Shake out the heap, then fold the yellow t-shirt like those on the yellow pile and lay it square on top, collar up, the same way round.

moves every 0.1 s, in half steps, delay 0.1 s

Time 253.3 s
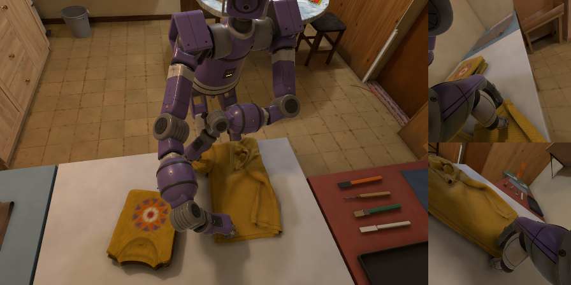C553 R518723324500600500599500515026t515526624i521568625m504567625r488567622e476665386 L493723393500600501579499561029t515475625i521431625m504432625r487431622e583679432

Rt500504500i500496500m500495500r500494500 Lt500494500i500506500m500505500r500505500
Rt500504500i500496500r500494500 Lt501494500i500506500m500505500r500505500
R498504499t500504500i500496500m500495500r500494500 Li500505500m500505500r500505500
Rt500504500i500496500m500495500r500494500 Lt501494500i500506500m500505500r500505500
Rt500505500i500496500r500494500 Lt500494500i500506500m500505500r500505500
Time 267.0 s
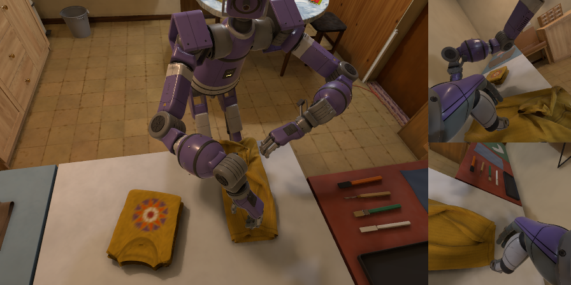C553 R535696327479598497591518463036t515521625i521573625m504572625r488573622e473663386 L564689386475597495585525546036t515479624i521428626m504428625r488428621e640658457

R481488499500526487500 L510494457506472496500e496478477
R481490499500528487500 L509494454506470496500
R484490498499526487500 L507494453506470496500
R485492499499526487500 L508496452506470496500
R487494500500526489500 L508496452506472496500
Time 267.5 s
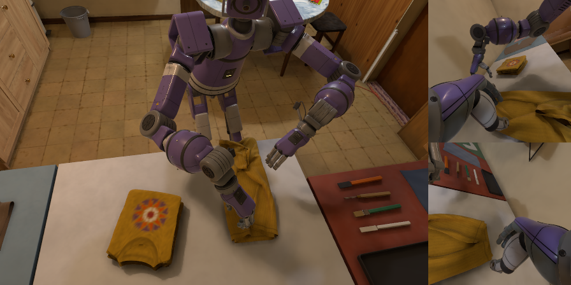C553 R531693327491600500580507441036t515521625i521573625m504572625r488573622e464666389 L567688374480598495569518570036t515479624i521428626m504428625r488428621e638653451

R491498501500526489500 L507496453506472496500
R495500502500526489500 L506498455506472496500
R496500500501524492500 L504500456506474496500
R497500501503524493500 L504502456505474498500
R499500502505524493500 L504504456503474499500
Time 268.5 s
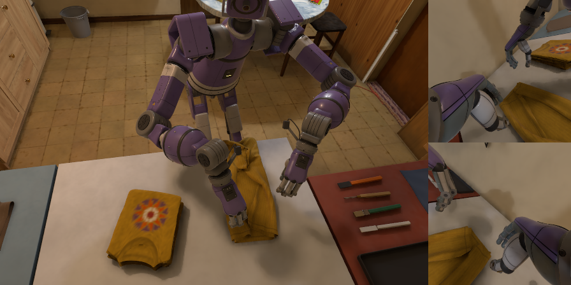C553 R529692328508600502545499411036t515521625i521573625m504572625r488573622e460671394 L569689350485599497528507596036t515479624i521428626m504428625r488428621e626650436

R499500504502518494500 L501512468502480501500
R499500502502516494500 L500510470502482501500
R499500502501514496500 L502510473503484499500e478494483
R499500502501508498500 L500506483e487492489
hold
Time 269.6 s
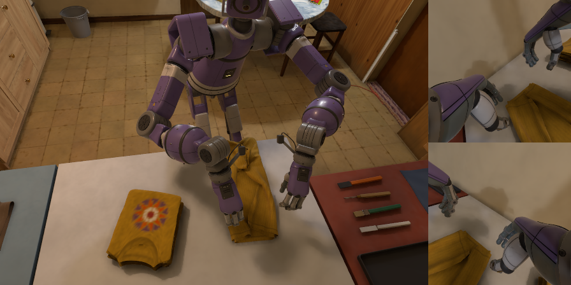C553 R528692328514599502529498404036t515521625i521573625m504572625r488573622e460673395 L569692341486599497509504600036t515479624i521428626m504428625r488428621e619649430

R519500501502496501500 L518500504500496500500 B500501491
R525500501500494500500 L522500508500496500500 B500501488
R528500500498494499500 L524500509500494500500 B501501487
R532500501500494500500 L528500511500494500500 B501501485
R536500501500494500500 L534500511500494500500 B501501483
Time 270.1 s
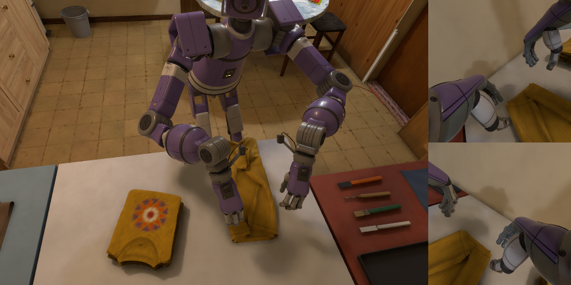C553 R529692328514599503529499404036t515521625i521573625m504572625r488573622e461673395 L570692341486599497509504600036t515479624i521428626m504428625r488428621e620650429

R542500501500492500500 L538500512500492500500 B500502480
R544500502500492500500 L539500515500492500500 B500502479
R544500502500492500500 L539500515500492500500 B501502478
R546500502500490500500 L542500514500490500500 B501502478
R547500500500490500500 L542502514500490500500e528494521 B501502478
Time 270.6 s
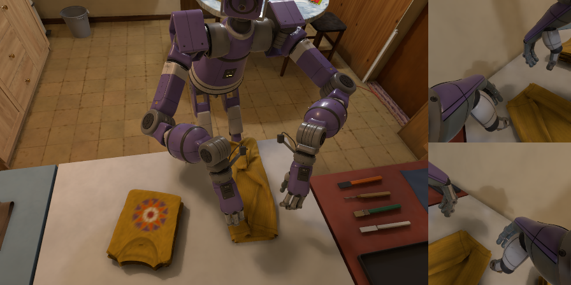C553 R529692328513599503529499404036t515521625i521573625m504572625r488573622e463673397 L570692341486599497509504599036t515479624i521428626m504428625r488428621e623650427

R548500503498492499500 L543500516500492500500 B501502477
R548500503498492499500 L546498515500492500500 B500502476
R546502502500490500500 L544502514502490501500 B500502477
R542498501500490500500 L539500515500490500500 B501502479
R542498501500492500500 L538500512500492500500 B501502479
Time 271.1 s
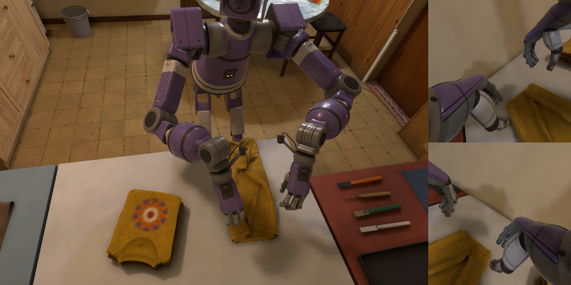C553 R529692329513599503529499404036t515521625i521573625m504572625r488573622e465672400 L570692341486599497509504599036t515479624i521428626m504428625r488428621e627650425

R540500500500494500500 L536502511502494501500 B501501481
R538500501500494500500 L532500512502494501500 B500501482
R532500501500494500500 L528498511500494500500 B500501484
R527500502500494500500 L524500509500494500500 B500501486
R522500500500496500500 L521500506500496500500 B501501489
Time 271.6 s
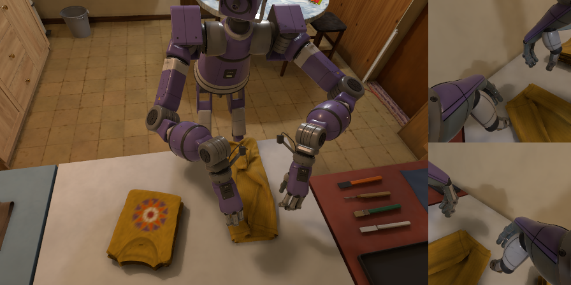C553 R528692328513599503529499404036t515521625i521573625m504572625r488573622e467672402 L569692341486599497510504599036t515479624i521428626m504428625r488428621e629650423

R520500499500496500500 L518500504500496500500 B501501491
R513500499 L514500503 B500501493
R508500501 L507502503
L501500503
hold
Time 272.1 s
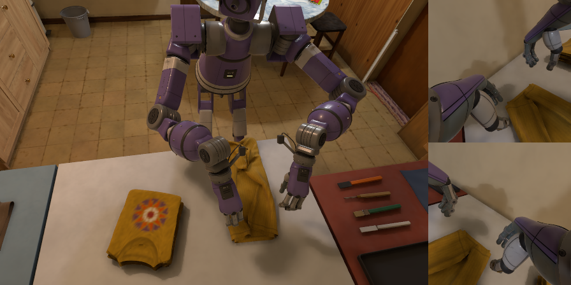C553 R528692328513599503528499404036t515521625i521573625m504572625r488573622e468671402 L570692341486599497510504599036t515479624i521428626m504428625r488428621e630650422

hold
R505510491 L497508486
R513518483502500501500 L494516470502498501500
R517526478 L491524460504496500500
R515532476503500499500 L492528459503496499500
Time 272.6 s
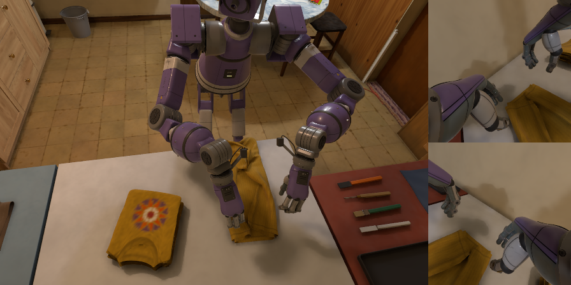C553 R530695326513599504528500404036t515521625i521573625m504572625r488573622e471671401 L569694337486599498509503600036t515479624i521428626m504428625r488428621e625651419

R515536478503502499500 L491532460502496501500
R514538480502502501500 L493538463502496501500
R511540481502500501500 L494540466503496499500
R511540483 L494542470503496499500
R509540488500500500500 L494542476502496501500
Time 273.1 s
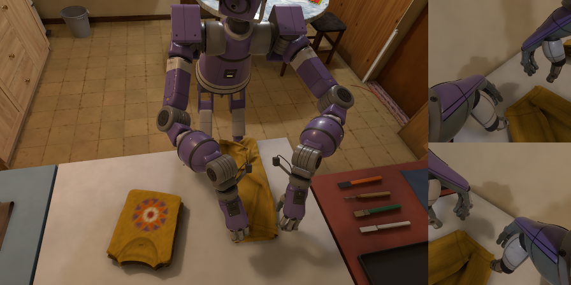C553 R534704321513599506528503404036t515521625i521573625m504572625r488573622e477670400 L567703327486599501506500600036t515479624i521428626m504428625r488428621e617654414

R508540490502500501500 L494544481
R505536493 L497540484500498500500
R504530495 L498536489
R501518498 L500520496
R500506500
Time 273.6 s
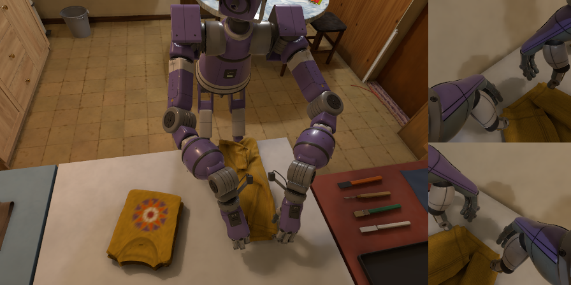C553 R535714318513599508528504404036t515521625i521573625m504572625r488573622e482671401 L566714322485599502503498600036t515479624i521428626m504428625r488428621e609658411

hold
L500500500502500501500
hold
hold
R500508500 L498508499
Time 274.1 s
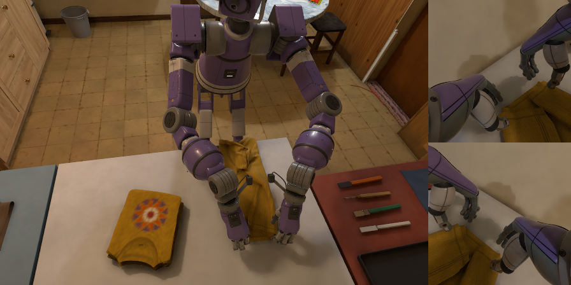C553 R535715318513599507528504404036t515521625i521573625m504572625r488573622e482671401 L566715322485599503503498600036t515479624i521428626m504428625r488428621e609659411

R500516500 L496516499
R500522500 L494522500e493502497
R502524501 L494522500
R501522503 L494520500
R499518502 L496518500
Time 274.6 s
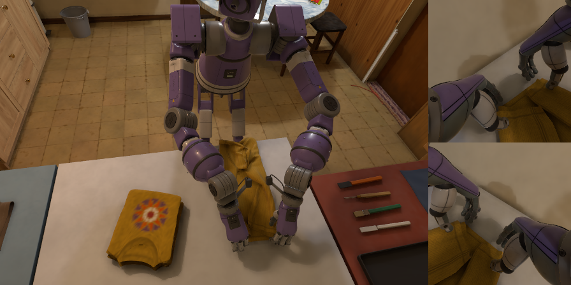C553 R536719318513599508528504404036t515521625i521573625m504572625r488573622e483672401 L564719322485599503503498600036t515479624i521428626m504428625r488428621e607659411

R500510500 L498510499
hold
hold
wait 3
L500502500
R500502500 L500504500
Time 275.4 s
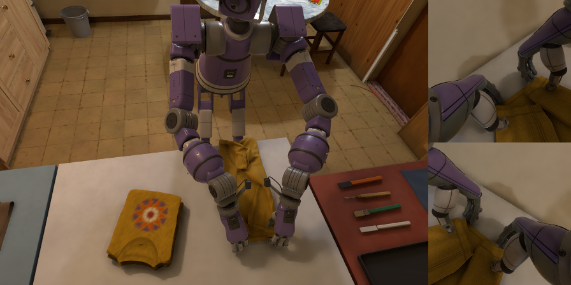C553 R536722318513599507528504404036t515521625i521573625m504572625r488573622e483673402 L564722322485599503503498600036t515479624i521428626m504428625r488428621e606661411

R500504500 L498504499
R500506500 L498504499
L499506502
R500504500 L499506502
R502504501 L500506500
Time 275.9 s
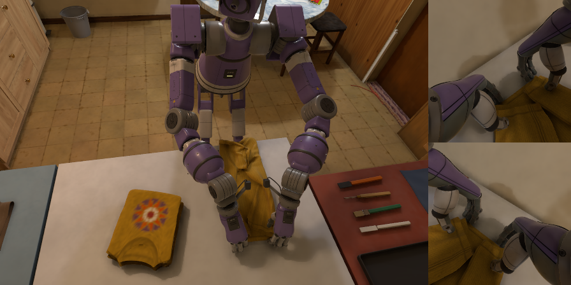C553 R536723318513599507528504404036t515521625i521573625m504572625r488573622e483673402 L564723322485599503503498600036t515479624i521428626m504428625r488428621e606661411

R502504501
hold
R500506500 L500506500
hold
Rt500501499
hold
R500504500
Rm500501501 Lm500499501
hold
Rt500499501r500499500 Lt500499500i500501500
R499504502t500503501i500495500m500496500r500494500 L499506502t500495500i500506500m500505500r500504500
R499506504m500495500 L500506504
